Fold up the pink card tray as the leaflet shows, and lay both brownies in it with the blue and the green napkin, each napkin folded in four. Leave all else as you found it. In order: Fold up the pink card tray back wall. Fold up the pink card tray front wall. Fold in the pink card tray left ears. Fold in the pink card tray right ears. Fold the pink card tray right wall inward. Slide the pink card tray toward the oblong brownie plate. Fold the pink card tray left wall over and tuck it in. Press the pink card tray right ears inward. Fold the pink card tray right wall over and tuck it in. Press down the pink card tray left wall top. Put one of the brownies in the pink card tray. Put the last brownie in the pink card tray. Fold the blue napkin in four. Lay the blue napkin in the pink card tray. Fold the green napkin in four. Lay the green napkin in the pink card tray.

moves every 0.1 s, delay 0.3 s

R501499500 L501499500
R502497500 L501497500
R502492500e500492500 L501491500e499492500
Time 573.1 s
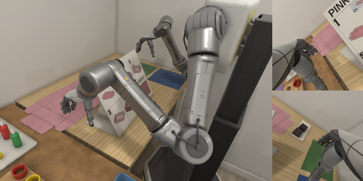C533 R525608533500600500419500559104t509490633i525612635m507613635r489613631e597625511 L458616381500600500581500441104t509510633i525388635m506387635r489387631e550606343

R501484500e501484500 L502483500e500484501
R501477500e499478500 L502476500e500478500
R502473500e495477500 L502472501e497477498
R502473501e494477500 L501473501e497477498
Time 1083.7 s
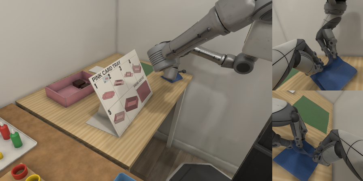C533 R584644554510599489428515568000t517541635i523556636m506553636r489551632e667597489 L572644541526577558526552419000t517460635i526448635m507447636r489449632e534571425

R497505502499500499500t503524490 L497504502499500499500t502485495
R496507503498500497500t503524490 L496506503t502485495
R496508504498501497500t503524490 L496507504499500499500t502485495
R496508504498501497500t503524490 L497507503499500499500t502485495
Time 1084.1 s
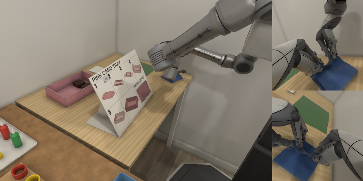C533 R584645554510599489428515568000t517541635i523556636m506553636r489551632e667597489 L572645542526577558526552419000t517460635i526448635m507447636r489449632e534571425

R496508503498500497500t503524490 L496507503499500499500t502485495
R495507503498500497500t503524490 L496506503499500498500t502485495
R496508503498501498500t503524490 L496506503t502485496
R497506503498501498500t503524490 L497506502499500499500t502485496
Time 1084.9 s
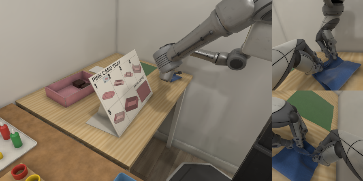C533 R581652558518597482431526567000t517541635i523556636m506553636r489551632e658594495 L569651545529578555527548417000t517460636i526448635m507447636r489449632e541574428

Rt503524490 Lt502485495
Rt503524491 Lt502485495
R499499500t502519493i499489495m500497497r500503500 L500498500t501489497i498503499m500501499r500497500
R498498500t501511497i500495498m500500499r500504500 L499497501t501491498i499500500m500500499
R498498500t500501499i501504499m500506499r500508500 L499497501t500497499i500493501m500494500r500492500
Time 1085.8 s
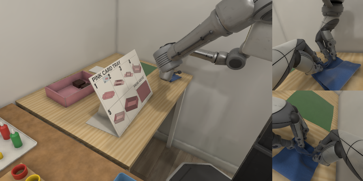C533 R580652558518597482431526568000t517543634i525558636m506558635r489557631e657593496 L568651546529578555527548417000t517459635i525445636m506443635r489443632e541573428

R499498500t500498500i500501500m500501500r500501500 L500497501t500500499i500498499m500499500r500499500
R498498501t499496500i500503500m500504500r500504500 L500497501t499504500i500499500m500496500r500496500
R498498501t500499500i500501500m500501500r500502500 L499497501i500502500m500498500r500498500
R498498501t499496500i500505500m500504500r500505500 L499497501t499506500i500497500m500495500r500495500
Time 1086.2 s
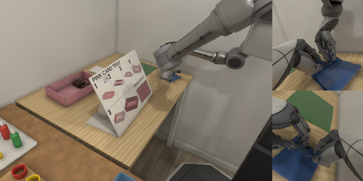C533 R580651559518597482431526568007t517539634i525562635m507562635r489563631e656593497 L568650547529578555527548417002t517457634i525437635m506441635r489441631e541573429

R498498500t499493500i500507500m500507500r500507500 L499497501t499508500i500494500m500493500r500493500
Rt499491499i500509500m500509500r500509500 L500497500t498510500i500491500m500490500r500490500
R499498499t499494499 Lt499509500i500492500m500491500r500491500
R500498499t499497500
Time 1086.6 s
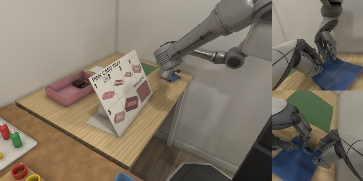C533 R579651560518597482431526568014t516536634i525566635m507566635r489567631e656592497 L568650548529578555527548417010t516462634i525436635m506436635r489436631e541572430

hold
Li500499500
hold
R498498501 L500487498
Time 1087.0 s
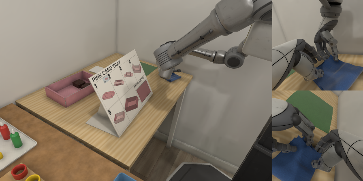C533 R578651560518597482431526568029t515528634i525573635m507573635r489574631e655592498 L568649549529578555527548417029t515472634i525427635m507426635r489426631e541572431

R494495506 L499471497
R493488507 L500468489502500504500
R495480504 L503479477504501509500
R497473501 L506489468506501512500
R499470501 L507491466507500514500
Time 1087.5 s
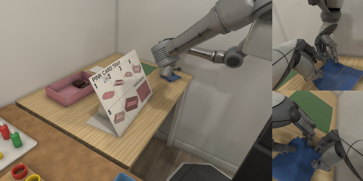C533 R577650562518597482431526567029t515528634i525573635m507573635r489574631e654591499 L568644548529578555527549417030t515473634i525426635m507426635r489426631e536568431

R502476498 L508492467508500514500
R506484493 L507492468508501514500
R509491489 L507493468507501514500
R510492488 L507492468507500514500i500499500
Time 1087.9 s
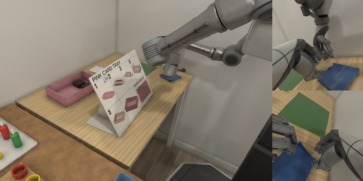C533 R576641563518597482431525568029t515528634i525573635m507573635r489574631e653590501 L569638538516578561519558421030t515473634i525426635m507426635r489426631e527566423

R511491487 L506494468507500511500t500501500m500499500r500499500
R511491487 L505497467505500505500
R508495485500500500500t500499500i500501500m500501500 L504499467504500501500t500502500i500499500m500499500r500498500
R505501483501501501500t500499500m499500500 L503500467504499500500t500501500r500499500
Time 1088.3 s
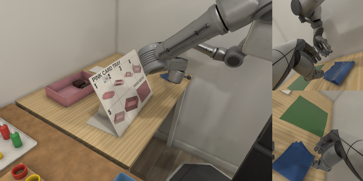C533 R579636560518597482431525568029t515528634i525573635m507573635r489574631e656592499 L571634525501573569505569427030t515473634i525426635m507426635r489426631e523569413

R504505481501503501500t500498500i500502500m500501500r500501500 L503499467504499500500t500502500i500498500m500498500r500498500
R504506481501503501500t500499500i500501500e509505489 L504499467503499500500t500501500i500499500m500499500r500499500
R504506481501503501500t500499500i500501500m500502500r500502500e511504491 L503499468503499500500t500502500i500498500m500498500r500498500
R504506482501502501500m500501500r500501500 L504500468503500500500t500501500i500499500m500499500r500499500
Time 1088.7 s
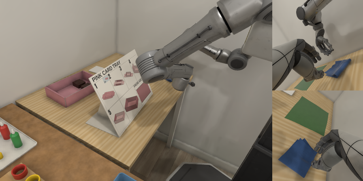C533 R582634554517597483431524568030t515527634i525574635m506574635r489574631e660594495 L572634512498568573502573432033t515474634i525425635m507425635r489424631e521573401

R504506481501502501500t500498500i500501500m500502500r500501500e509504489 L504500468503500500500t500502500i500498500m500498500r500498500e498502477
R504505481501503501500t500499500m500501500e513503495 L503500468503499500500t500501500i500499500m500499500r500500501e498502477
R505506481501503501500t500498500i500502500m500502500r500502500e514502495 L503500467504499500500t500502500i500498500m500498500r500498500e500503476
R504506482501503501500t500499500i500501500m500501500r500501500e510504490 L503499468504500500500t500501500i499500500m500499500r500500499
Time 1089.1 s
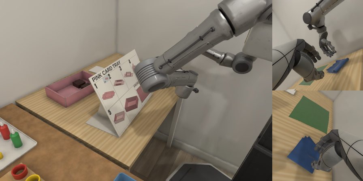C533 R584637546515597483434522571033t515526634i525575635m506575635r489576631e665597489 L573633499497565576503576435036t514476634i525423635m507423635r489422631e520575390

R504506481501503501500t500498500i500502500m500501500r500502500 L504499468503500501500t500502500i500498500m500498500r500498499
R504506481501503501500t500499500i500501500r500501500e508503488 L504499468503499501500t500501500i500499500m500500499r500499500
R504506481501502501500t500498500i500501500m500501500r500501500e510502490 L503500468503499500500t500502500i500498500m500498500r500498501
R504506482501502501500t500499500e508503488 L504500469503499500500
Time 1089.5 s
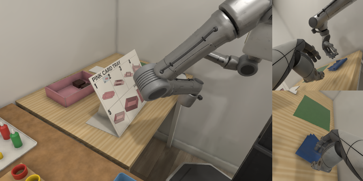C533 R585640539513598485436520575036t514525634i525577635m506577635r489578632e670598485 L574633485496561579503579439040t514477634i525421635m507421635r489421631e520576380

R503505486501502501500e505503489 L503500477503500500500i500499500r500499500
Re502501495 L502500489t500501500
hold
hold
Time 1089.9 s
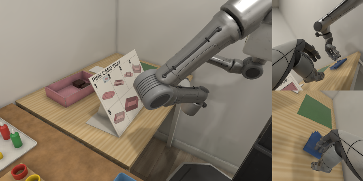C533 R586643531511598486439518577039t514523634i525578635m507578635r488579632e674600479 L575633472495558581504581442043t514479634i525419635m507419635r489419632e520576369

L501499500
hold
hold
R502499499
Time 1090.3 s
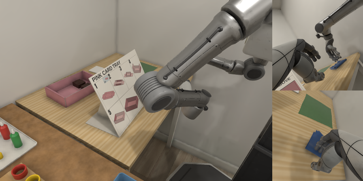C533 R586643530510599486440517578039t514523634i525578635m507578635r488579632e674600478 L575633469495557582504582443044t514479634i525419635m507419635r489418631e521576367

R502499500
hold
hold
hold
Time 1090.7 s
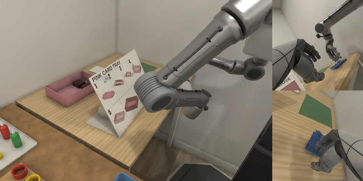C533 R586643530510599486440517578039t514523634i525578635m507578635r488579632e675600478 L575633469495557582504582443044t514479634i525419635m507419635r489418631e521576367

Le507505488
Le520512469
L501499499e531516457
Le538516457
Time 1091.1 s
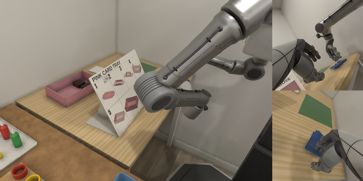C533 R587643530510599486440517578039t514523634i525578635m507578635r488579632e675600478 L575633469495557582504582443044t514479634i525419635m507419635r489418631e521576367

Le542516460
Le546516464
Le550515469
Le552514474
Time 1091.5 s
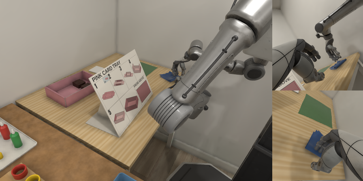C533 R587643530510599486440517578039t514523634i525578635m507578635r488579632e675600478 L576633469495557582503582443044t514480634i525419635m507419635r489418631e532582352

Le552512480
Le550511485
Le546509491
Le541507495
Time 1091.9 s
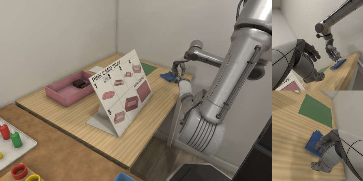C533 R587643530510599486440517578039t514523634i525578635m507578635r488579632e675600478 L575633469496557582503582443044t514480634i525419635m507419635r489418631e552588338

Le528504498
hold
hold
hold
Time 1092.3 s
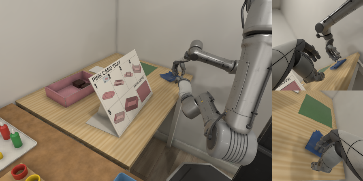C533 R587643530510599486440517578039t514523634i525578635m507578635r488579632e675600478 L576633469496557582503582443044t514480634i525419635m507419635r489418631e571592333

R499501500500500501500i500501500r500501500 L494498478499494500500
R498503500501499501500t500499500m500501500 L488497457497488499500
R497503499501499501500 L486497447497485499500
R497502499501499502500 L486497447497485499500
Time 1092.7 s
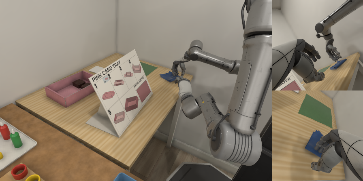C533 R586643530510599486440517578039t514523634i525578635m507578635r488579632e675600478 L575632469495557582504582443044t514480634i525419635m507419635r489418631e574592333

R496503501 L485497448497485499500e530475466
R496504502500499501500 L484498448497485499500e527474468
R496504502500499501500 L484497449497485500500e528474471
R498504501501499501500 L485497449497485499500e528473474
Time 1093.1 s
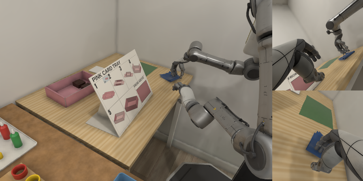C533 R585645530508599488438515577041t514522634i525579635m507579635r488580632e674600478 L568632447480561576517579441044t514480634i525419635m507419635r489418631e588584317

R499505500501499501500 L485497448497485499500
R500506499 L484497449497485499500
R501507499 L480496454496485498500
R501507500 L476495459496486497500
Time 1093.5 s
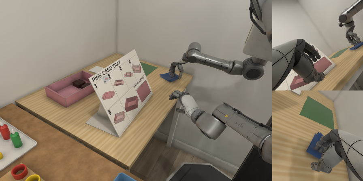C533 R583647531508599488437514576041t514522634i525579635m507579635r488580632e674600479 L561631426466565568531576443044t514480634i525419635m507419635r489418631e599573305

R501507500e503499503 L474494462496486497500
R500506500t500499500i500501500m500501500r500501500e504499506 L473494463496486496500
R501505500e503499504 L473494463496486496500e539490508
R501504500 L475494466496487496500e542495516
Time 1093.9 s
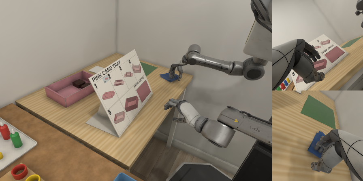C533 R583650531507599488437514576041t514522634i525579635m507579635r488580632e674600478 L551629407456570556545571446044t514480634i525419635m507419635r489418631e610563298

L484495478498491498500e541502524
L495498491499496500500e535506526
Le526507523
Le518507519
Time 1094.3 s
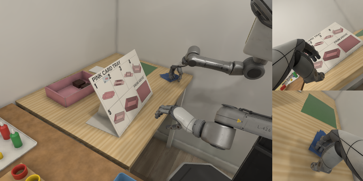C533 R583652531507599488437514576042t514522634i525580635m507580635r488581632e675599480 L540627392452576544558565452044t514480634i525419635m507419635r489418631e625559301

Le514506517
Le512505515
Le510505514
Le510505514
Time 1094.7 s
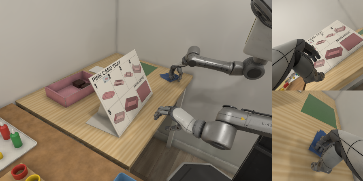C533 R583652531507599488437514576042t514522634i525580635m507580635r488581632e675600480 L539627391451576543559565452044t514480634i525419635m507419635r489418631e637561310

Le509505514
Le509505514
Le508505514
Le508505515
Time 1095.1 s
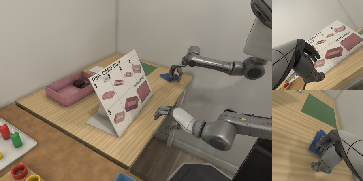C533 R583652531507599488437514576042t514522634i525580635m507580635r488581632e675599480 L539627391451576543559565452044t514480634i525419635m507419635r489418631e641563316

Le509505517
Rt500499500 L499499498500499500500e509505517
R500501500 L490498486499495498500e506504513
R500502499 L479496472497490497500e503503508
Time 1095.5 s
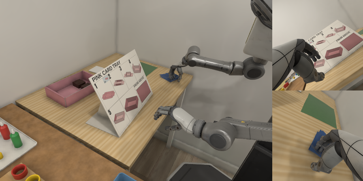C533 R583652531507599488437514576042t514522634i525580635m507580635r488581632e675599480 L539627391451576543559565452044t514480634i525419635m507419635r489418631e645565322

R500501499 L473495464496487496500
Ri500501500 L472494463496487496500
L470494465497487496500
L467494468498488496500
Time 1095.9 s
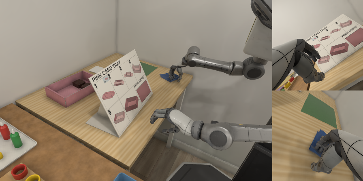C533 R583653531507599488437514576043t514521634i525580635m507580635r488581632e674599480 L534626383449579536565562456044t514480634i525419635m507419635r489418631e647567327

L466494471498489495500
Ri500500501 L465494471498489495500
L465494470498489495500
L465494470498489496500
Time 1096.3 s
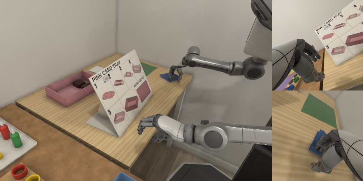C533 R583653531507599488437514576043t514521634i525581635m507580635r488581632e674599480 L520624369450583524576556466044t514480634i525419635m507419635r489418631e644570326

Ri500501500 L465494471497489496500e472511490
L465494471497489495500e469510488
L465494470498489495500
L467494472498490495500
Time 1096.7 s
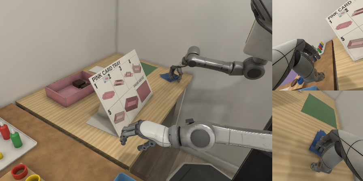C533 R583653531507599488437513576043t514521634i525580636m507580635r488581632e675599480 L506623356453587515584549478044t514480634i525419635m507419635r489418631e634574322

L478495482498493497500
hold
hold
hold
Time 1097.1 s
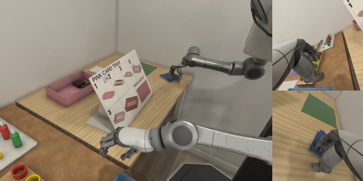C533 R583653531507599488437514576043t514521634i525580636m507580635r488581632e675600480 L491621344458591506590542489044t514480634i525419635m507419635r489418631e620577317

hold
hold
R501500500 L501500501
L502500501
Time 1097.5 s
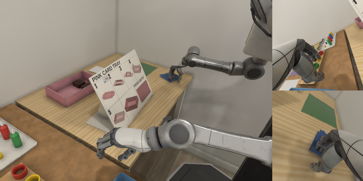C533 R583653531507599488437514576043t514521634i525581636m507580635r488581632e675600480 L491620343458591505590542490044t514480634i525419635m507419635r489418631e618578317

hold
hold
hold
R504500497
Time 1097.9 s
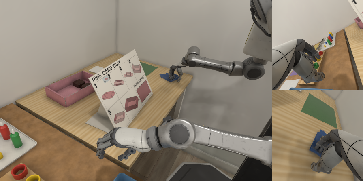C533 R583653531507599488437514576043t514521634i525581636m507580635r488581632e675600480 L491621344458591505590542490044t514480634i525419635m507419635r489418631e619578317

R506500494
R508500492
R508500491
R507500492i500500499
R507500492
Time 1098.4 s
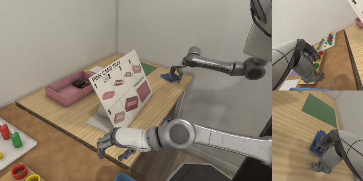C533 R584653530507599488437514576044t514521634i525581636m507580635r488581632e676600479 L491621344458591505590542490044t514480634i525419635m507419635r489418631e619578317

R507500492
R507500492
R507500492
R507500492i499499501
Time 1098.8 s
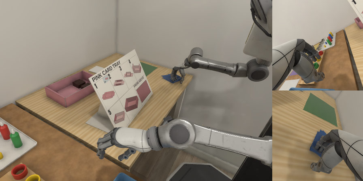C533 R587653526507599488437514576044t514521634i525581635m507580635r488581632e679600476 L491621344458591505590542490044t514480634i525419635m507419635r489418631e619578317

R505500495
hold
Ri500499500
L501499501
